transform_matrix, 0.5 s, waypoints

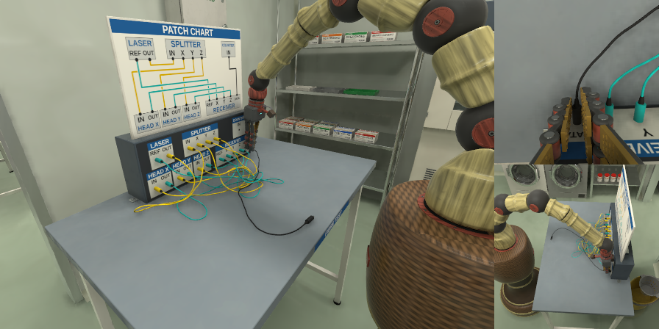R 687 -351 55, 15 -4 -99, 25 97 0, 12. Base. Camera 295 604 418, 36 -84 -40, -92 -39 -2
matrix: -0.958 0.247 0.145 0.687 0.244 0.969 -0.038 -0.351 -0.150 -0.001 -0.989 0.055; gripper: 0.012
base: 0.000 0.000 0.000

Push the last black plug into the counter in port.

matrix: -0.958 0.249 0.145 0.687 0.246 0.969 -0.039 -0.351 -0.150 -0.002 -0.989 0.055; gripper: 0.025
